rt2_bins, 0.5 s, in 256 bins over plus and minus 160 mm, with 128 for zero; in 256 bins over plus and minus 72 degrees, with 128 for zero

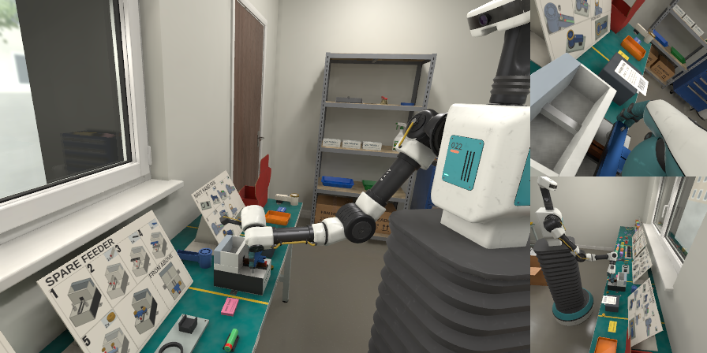R 454 -383 863, -1 -2 -100, -41 -91 3, 96, tips 15 -11 123, 24 101 125, 7 102 125, -10 40 66, -21 39 60. Base. Camera 618 530 1424, -19 -94 -27, -98 19 4

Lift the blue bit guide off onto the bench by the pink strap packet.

0 128 128 132 128 128 128 40 128 138 129 127 123 129 127 123 128 128 128 124 129 129 125 128 128 128
